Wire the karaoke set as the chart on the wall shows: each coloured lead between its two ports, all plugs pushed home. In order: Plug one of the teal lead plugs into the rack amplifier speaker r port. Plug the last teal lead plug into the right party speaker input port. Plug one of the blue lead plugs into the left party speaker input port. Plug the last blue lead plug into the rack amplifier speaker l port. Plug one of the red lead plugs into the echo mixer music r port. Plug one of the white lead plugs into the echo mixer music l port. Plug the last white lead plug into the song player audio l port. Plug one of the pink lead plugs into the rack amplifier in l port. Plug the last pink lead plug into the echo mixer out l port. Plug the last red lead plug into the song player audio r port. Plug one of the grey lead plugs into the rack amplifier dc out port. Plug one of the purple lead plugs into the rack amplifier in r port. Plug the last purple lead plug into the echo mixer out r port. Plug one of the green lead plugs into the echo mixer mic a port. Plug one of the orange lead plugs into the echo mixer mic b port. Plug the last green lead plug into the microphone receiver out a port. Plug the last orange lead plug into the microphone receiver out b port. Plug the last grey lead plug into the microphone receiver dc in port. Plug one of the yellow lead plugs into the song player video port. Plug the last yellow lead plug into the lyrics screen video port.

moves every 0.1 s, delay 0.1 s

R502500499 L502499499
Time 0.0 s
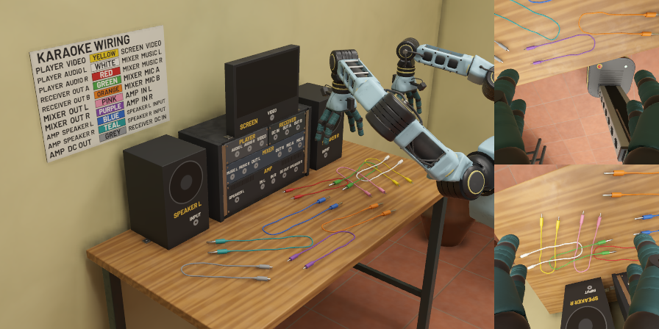C525 R639677735500600500414500449112t519434631i519566631m481566631r481434631e703640697 L574666659500600500586500551112t519566631i519434631m481434631r481566631e592626586

R502498499 L502497500
R502494499e498496500 L502493500e500494502
R503487499e499488500 L502486500e500487502
R503479499e499481500 L502479499e500479502
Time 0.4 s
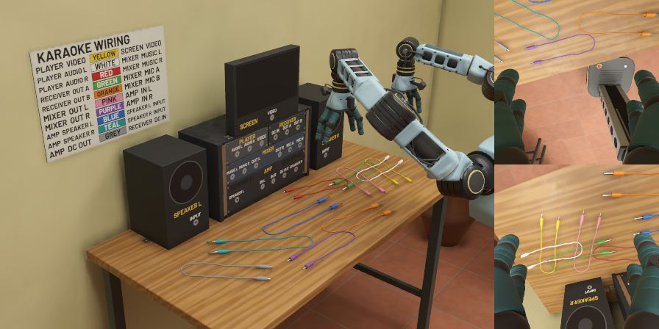C525 R639675735500600500414500449112t519434631i519566631m481566631r481434631e703638697 L574664659500600500586500551112t519566631i519434631m481434631r481566631e593625586

R503472499e496478498 L502472499e501475502
R502468499e494477497 L502468499e501472503
R502468499e495476498 L501468499e500471503
R502469499e496475498 L501468500e500471503
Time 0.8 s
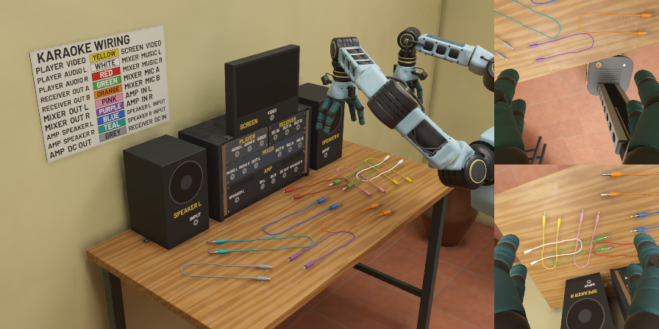C525 R639666735500600500414500449112t519434631i519566631m481566631r481434631e703632696 L574656659500600500586500551112t519566631i519434631m481434631r481566631e593618586

R502471499e497474499 L501470500e500471503
R502471499e498474499 L502471500e500471502
R503472499e499473500 L502471499e500471502
R503472499e499474500 L502471499e500472502
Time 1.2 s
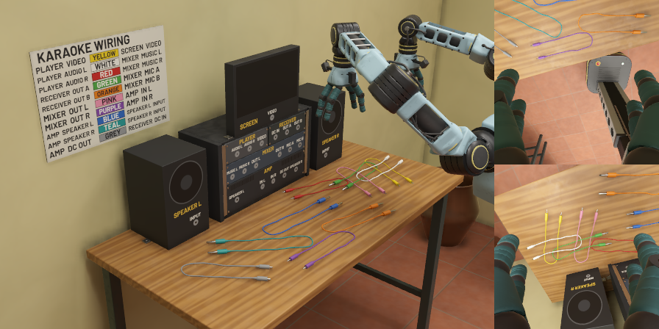C525 R639655735500600500414500449112t519434631i519566631m481566631r481434631e702621696 L574645659500600500586500551112t519566631i519434631m481434631r481566631e593606587

R503472499e499474500 L502472499e500473502
R502472499e498475499 L502471499e500473502
R502473499e498474500 L502473499e499473502
R502473499e499474500 L502472500e500472502
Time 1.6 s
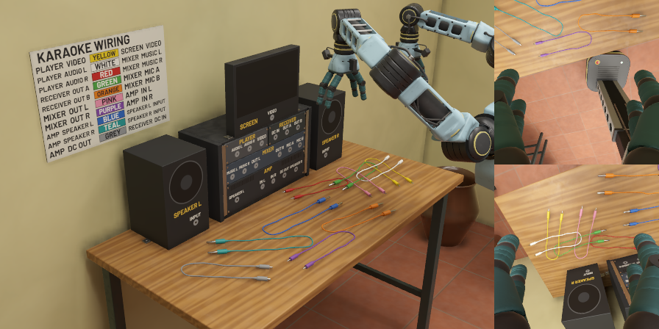C525 R639646735500600500414500449112t519434631i519566631m481566631r481434631e702612696 L574636659500600500586500551112t519566631i519434631m481434631r481566631e593597586

R503472499e499474500 L502472500e500472502
R503473499e499474500 L502472500e500472502
R503476499e501473502 L502476499e499474501
R503483499e502478503 L502482499e498479501
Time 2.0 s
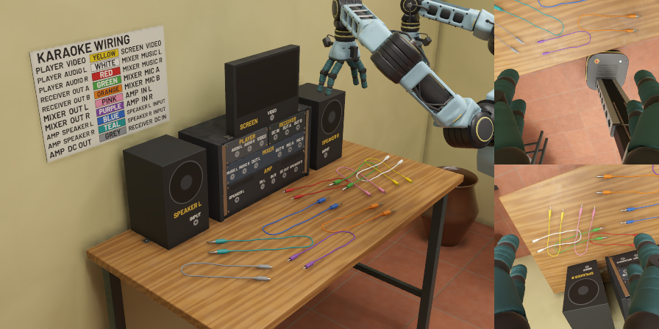C525 R639638735500600500414500449112t519434631i519566631m481566631r481434631e702605696 L574628659500600500586500551112t519566631i519434631m481434631r481566631e593590586

R502490499e501487502
Re499497500
hold
hold
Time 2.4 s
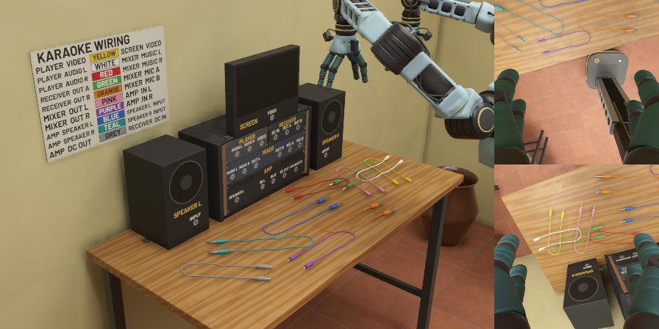C525 R639635735500600500414500449112t519434631i519566631m481566631r481434631e703599697 L574625659500600500586500551112t519566631i519434631m481434631r481566631e592585586

hold
hold
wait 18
L502500500
L502504502502499498500
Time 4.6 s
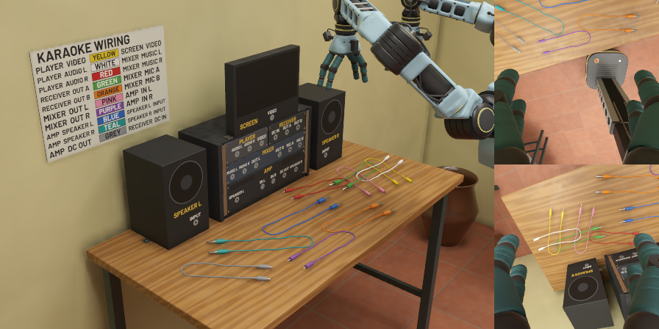C525 R639635735500600500414500449112t519434631i519566631m481566631r481434631e703599697 L574625659500600500586500551112t519566631i519434631m481434631r481566631e592585586

R503500499 L504511505506497494500
L506521510510494488500
L509530515515490482500
L513536521519485475500e481529485
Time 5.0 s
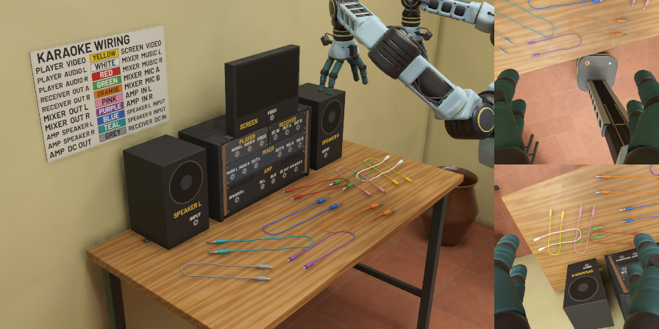C525 R639635735500600500414500449112t519434631i519566631m481566631r481434631e703599697 L575629662508599507583490554112t519566631i519434631m481434631r481566631e591587585

L517540526523479468500e479536481
L520540530525473460500e479545476
L522537533527466453500
L519531535526458445500
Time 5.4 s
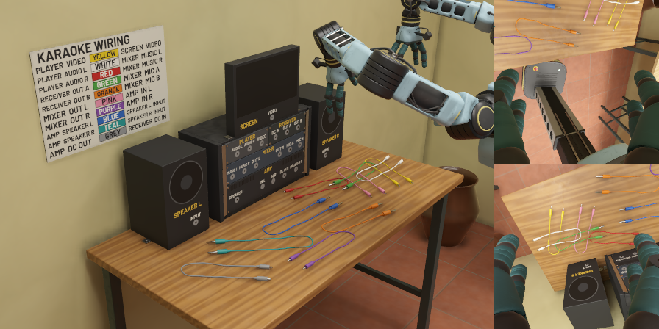C525 R639635735500600500414500449112t519434631i519566631m481566631r481434631e703599697 L582644673542581541550442564112t519566631i519434631m481434631r481566631e582603577

L511525533524451437500
L500523529520445429500
L486527521514441422500
L475537510508438415500
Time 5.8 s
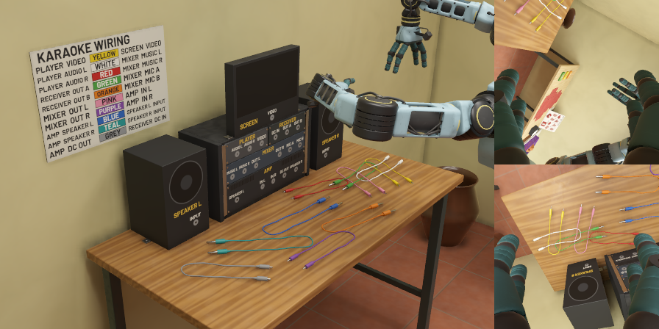C525 R639635735500600500414500449112t519434631i519566631m481566631r481434631e703599697 L584650684550537578472421555112t519566631i519434631m481434631r481566631e579621568

L469554497501437409500
L472573484496437405500
L477583475492440410500
L479577473488446426500e548570485
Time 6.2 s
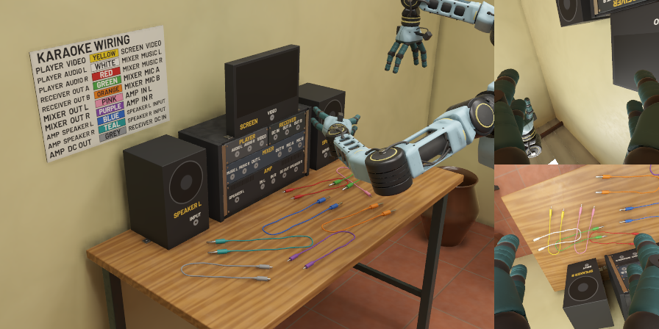C525 R639635735500600500414500449112t519434631i519566631m481566631r481434631e703599697 L571671683494508599401509493112t519566631i519434631m481434631r481566631e591655554

L482561477481456447500e538557500
L489548479473471465500e527547511
L497545472465487479500e524538512
L500548453461500490500e528530504
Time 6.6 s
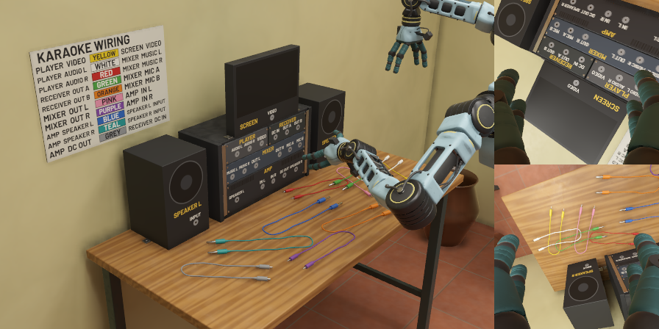C525 R639635735500600500414500449112t519434631i519566631m481566631r481434631e703599697 L565690675466542584427544448112t519566631i519434631m481434631r481566631e602672554

L497552432461508498500e534520491
L494553415462511503500e538512481
L493549407465512504500e539504477
L496543407468512503500e536499477
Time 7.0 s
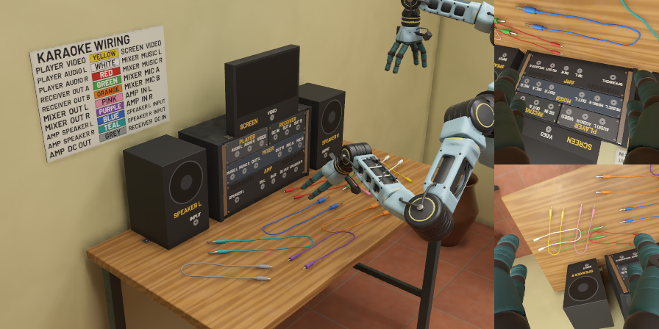C525 R639635735500600500414500449112t519434631i519566631m481566631r481434631e703599697 L563706654472571565422523441112t519566631i519434631m481434631r481566631e611677551

L499535414472512502500e532495479
L502527424477511500500e527493482
L504519437481510499500e521493486
L505512452486508499500e515494489
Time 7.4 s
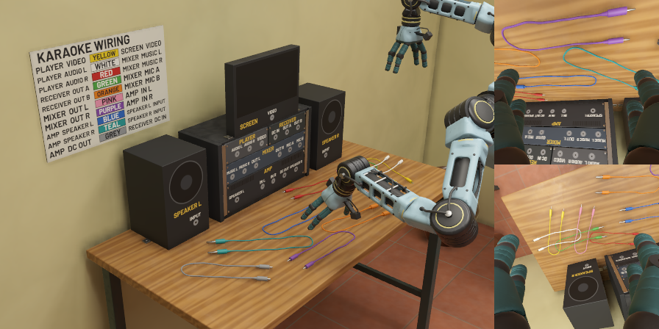C525 R639635735500600500414500449112t519434631i519566631m481566631r481434631e703599697 L562717626478586545414505448112t519566631i519434631m481434631r481566631e623676543

L504507468491505500500e509496493
L503503482495503500500e504497496
L502501492497501500500
hold
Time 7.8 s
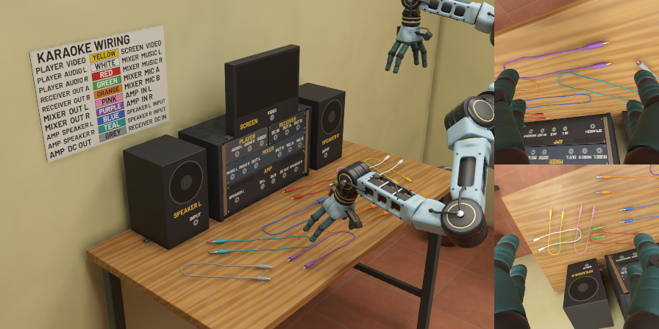C525 R639635735500600500414500449112t519434631i519566631m481566631r481434631e703599697 L563720616481590538411501454112t519566631i519434631m481434631r481566631e628674540

hold
hold
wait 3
L502498499
hold
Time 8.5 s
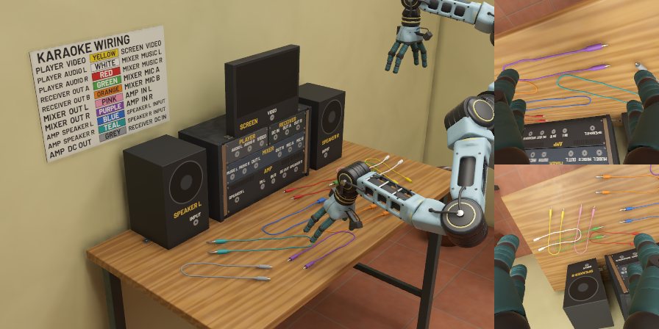C525 R639635735500600500414500449112t519434631i519566631m481566631r481434631e703599697 L563720615481591537412500453112t519566631i519434631m481434631r481566631e628674540

hold
L502499500
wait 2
R502500499
R500505498499499501500
R496514497496496503500
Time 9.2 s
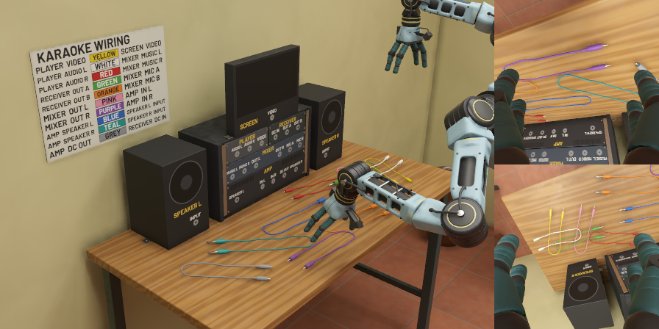C525 R639635735500600500414500449112t519434631i519566631m481566631r481434631e703599697 L563720615481591537412500453112t519566631i519434631m481434631r481566631e628674540

R490527494493493505500
R484541491490490507500
R479553486486487510500
R474562479483486515500e504536522
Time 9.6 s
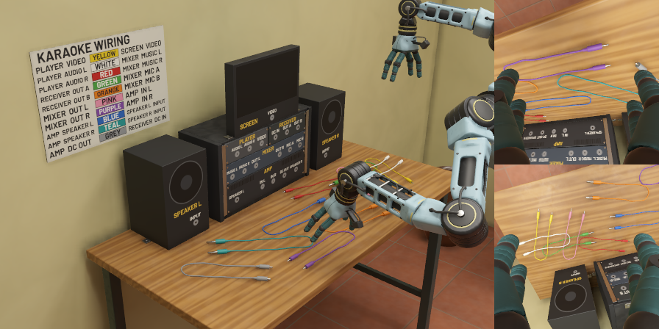C525 R635645732495600491419491442112t519434631i519566631m481566631r481434631e703602699 L564720615481591537412500453112t519566631i519434631m481434631r481566631e628674540

R471568471480485519500e508544525
R468570464478485524500e511551525
R467567458477487529500e514559525
R466561456476490534500e519566522
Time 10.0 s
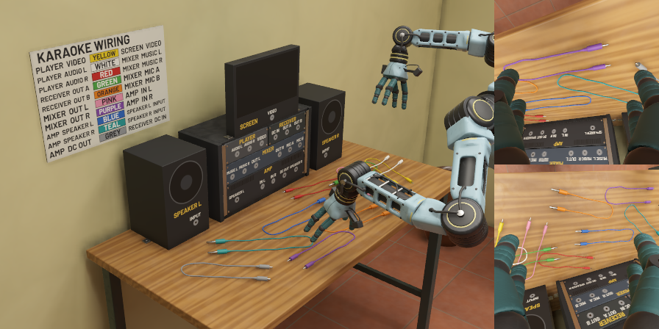C525 R622670721476590464438457435112t519434631i519566631m481566631r481434631e706620708 L563720615481591537411500453112t519566631i519434631m481434631r481566631e628674540

R468551457476496538500e524572519
R470539465478502542500e531577513
R474526476480510546500e538580507
R477510493486518553500e546582499
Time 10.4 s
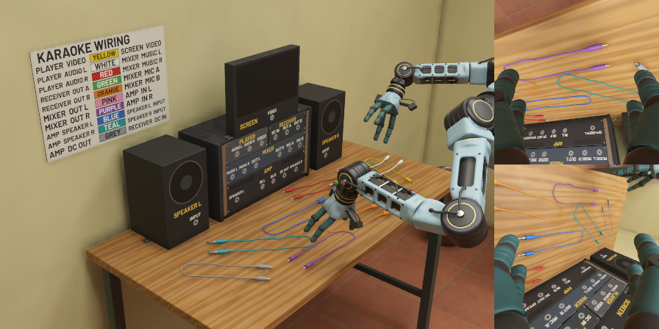C525 R611684708447564445463424447112t519434631i519566631m481566631r481434631e711637712 L563720615481591537412500453112t519566631i519434631m481434631r481566631e628674540

R483491511494527558500e551578492
R492477529505537557500e553568486
R504472542515544548500e550555484
R516479548521549533500e546543483
